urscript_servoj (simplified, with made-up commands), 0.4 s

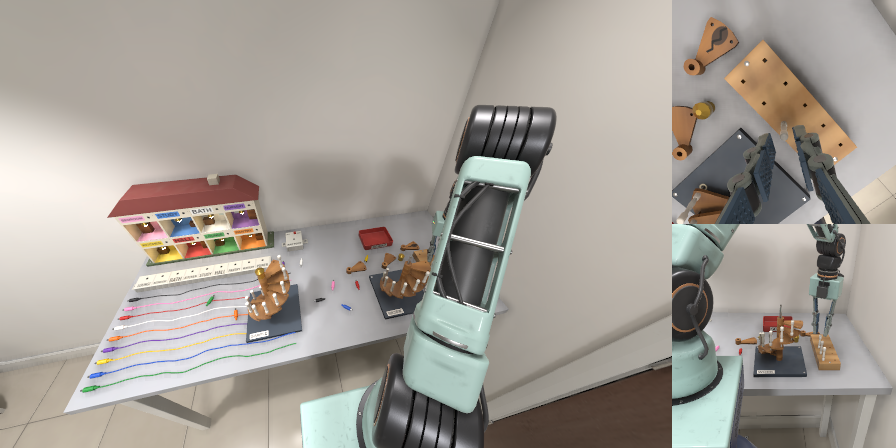R joints 35 41 -7 94 6 45 -17, 437 -340 105, -1 0 -100, -45 -89 0, 24. Torso joints 386. Base. Camera 2 118 730, 73 -15 -67, -21 -98 0
servoj([0.6060, 0.7193, -0.1201, 1.6488, 0.1052, 0.7857, -0.3026])
rq_move(210)
set_torso([0.386])
set_base([0.000, 0.000, 0.0000])

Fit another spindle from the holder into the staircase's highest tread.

servoj([0.6145, 0.7539, -0.1117, 1.6607, 0.1143, 0.7325, -0.3116])
set_base([0.000, 0.000, -0.0001])
